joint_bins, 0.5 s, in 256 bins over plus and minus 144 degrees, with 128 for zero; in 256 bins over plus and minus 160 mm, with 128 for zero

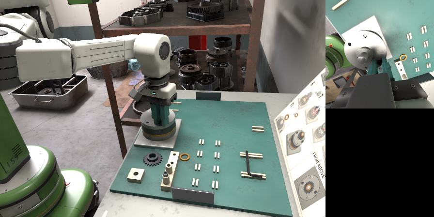R joints 67 92 -103 134 83 -78 -6, 728 -64 97, 0 1 -100, 96 -29 0, 17. Torso joints 361. Base. Camera 893 -651 507, -22 83 -52, 97 21 -8

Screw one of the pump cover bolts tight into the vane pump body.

128 130 127 128 129 131 75 45 128 128 128 128
